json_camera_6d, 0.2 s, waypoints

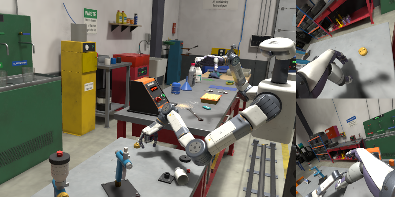R 339 -188 1633, -48 58 -66, -87 -43 26, 96, tips 15 -12 123, 21 106 124, 4 106 125, -13 107 122, -28 104 102. L 2 254 1530, -5 97 24, 96 -2 28, 49, tips 15 -15 124, 23 -79 125, 6 -79 126, -10 -40 66, -22 -39 60. Base. Camera 654, 5 -97 -24
{"right": {"position": [0.339, -0.188, 1.633], "rotation": [0.137, -0.696, -0.705, -0.867, -0.429, 0.255], "gripper": 0.096, "thumb": [0.015, -0.012, 0.123], "index": [0.021, 0.106, 0.124], "middle": [0.004, 0.106, 0.125], "ring": [-0.013, 0.107, 0.122], "little": [-0.028, 0.104, 0.102]}, "left": {"position": [0.002, 0.254, 1.530], "rotation": [-0.273, -0.244, 0.931, 0.961, -0.018, 0.277], "gripper": 0.049, "thumb": [0.015, -0.015, 0.124], "index": [0.023, -0.079, 0.125], "middle": [0.006, -0.079, 0.126], "ring": [-0.010, -0.040, 0.066], "little": [-0.022, -0.039, 0.060]}, "base": [0.000, 0.000, 0.000]}

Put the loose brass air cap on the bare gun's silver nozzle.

{"right": {"position": [0.339, -0.188, 1.633], "rotation": [0.137, -0.696, -0.705, -0.867, -0.429, 0.255], "gripper": 0.096, "thumb": [0.015, -0.012, 0.123], "index": [0.021, 0.106, 0.124], "middle": [0.004, 0.106, 0.125], "ring": [-0.013, 0.107, 0.122], "little": [-0.028, 0.104, 0.102]}, "left": {"position": [-0.007, 0.246, 1.537], "rotation": [-0.181, -0.263, 0.948, 0.979, 0.040, 0.198], "gripper": 0.050, "thumb": [0.015, -0.015, 0.124], "index": [0.023, -0.079, 0.125], "middle": [0.006, -0.080, 0.126], "ring": [-0.010, -0.040, 0.067], "little": [-0.020, -0.039, 0.060]}, "base": [0.000, -0.001, 0.000]}
